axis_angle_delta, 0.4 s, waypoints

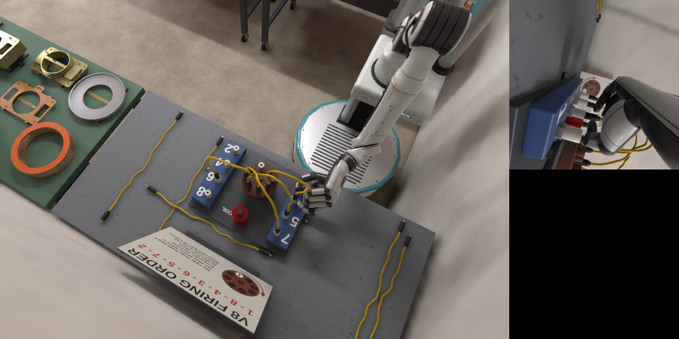R 673 -117 111, 51 -81 -30, 86 49 13, 12, tips 25 43 155, 25 90 157, 9 62 105, -14 58 93, -30 56 86. Base. Camera 1005 -85 1129, -32 -18 -93, -48 88 -1

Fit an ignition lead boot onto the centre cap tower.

position: -1.1 11.6 2.3; rotation: 0.80 0.15 0.58 23.2; gripper: 1.4; thumb: 0.0 -0.1 0.0; index: 0.0 0.1 0.0; middle: 0.0 0.0 0.0; ring: 0.0 0.0 0.1; little: 0.1 0.0 -0.1
base: 0.0 0.0 0.0
